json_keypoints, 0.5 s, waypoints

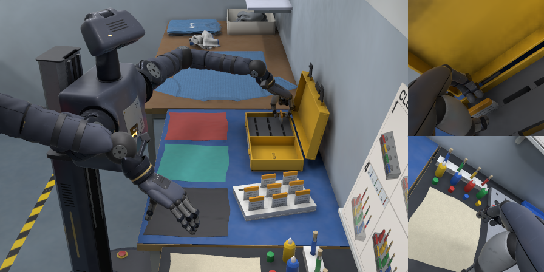R 367 -395 211, 0 0 -100, 100 0 0, 96, tips 15 -12 123, 21 106 124, 4 106 125, -13 107 122, -28 104 102. L 535 541 64, 2 0 -100, -97 -26 -2, 28, tips 15 -25 125, 23 -68 126, 6 -68 125, -10 -40 65, -21 -39 58. Base. Camera 681 -1268 946, -22 85 -48, 97 25 -1
{"right": {"points": [366.9, -395.1, 331.2, 308.9, -395.0, 211.2, 424.9, -395.0, 211.2], "thumb": [14.9, -12.0, 123.1], "index": [21.1, 105.6, 124.2], "middle": [3.9, 106.3, 125.3], "ring": [-12.5, 106.7, 121.6], "little": [-28.2, 104.4, 102.2]}, "left": {"points": [533.1, 540.6, 184.3, 512.1, 534.7, 63.9, 558.4, 547.0, 64.8], "thumb": [15.2, -25.2, 124.6], "index": [23.3, -68.3, 125.8], "middle": [6.1, -68.0, 125.2], "ring": [-9.7, -40.1, 64.5], "little": [-21.4, -39.2, 58.1]}, "base": [0.0, 0.0, 0.000]}

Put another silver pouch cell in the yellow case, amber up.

{"right": {"points": [366.9, -395.2, 331.1, 308.9, -395.2, 211.1, 424.9, -395.2, 211.1]}, "left": {"points": [533.3, 540.3, 207.1, 512.4, 534.4, 86.7, 558.5, 546.7, 87.5], "thumb": [15.3, -25.0, 124.6], "index": [23.7, -68.8, 125.8], "middle": [6.1, -68.1, 125.2], "ring": [-9.7, -40.0, 65.1], "little": [-21.4, -38.9, 59.7]}}
